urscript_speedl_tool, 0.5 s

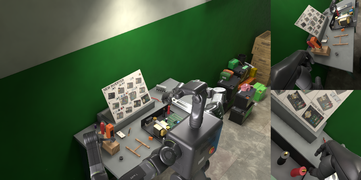R 251 1301 1650, 0 100 0, -77 0 63, 24, tips 15 19 125, 15 72 125, 6 44 74, -10 40 66, -22 39 59. L -204 1102 981, 0 100 0, -1 0 -100, 27, tips 16 -18 107, 16 -76 107, 6 -43 74, -10 -40 66, -21 -39 60. Base. Camera 1375, 0 57 82, 100 1 0

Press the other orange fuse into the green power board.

speedl(in_tool([-0.001, 0.026, -0.004, 0.00, 0.00, 0.00]), a=5) # right
rq_move(207) # right
set_thumb([0.000, 0.007, -0.001]) # right
set_index([0.000, 0.000, 0.000]) # right
set_middle([0.000, 0.000, 0.000]) # right
set_ring([0.000, 0.000, 0.000]) # right
set_little([0.000, 0.000, 0.000]) # right
speedl(in_tool([0.001, 0.001, 0.000, 0.00, 0.00, 0.00]), a=5) # left
rq_move(184) # left
set_thumb([0.000, 0.000, 0.000]) # left
set_index([0.000, 0.000, 0.000]) # left
set_middle([0.000, 0.000, 0.000]) # left
set_ring([0.000, 0.000, 0.000]) # left
set_little([0.000, 0.000, 0.000]) # left
set_base([0.000, 0.000, 0.000])
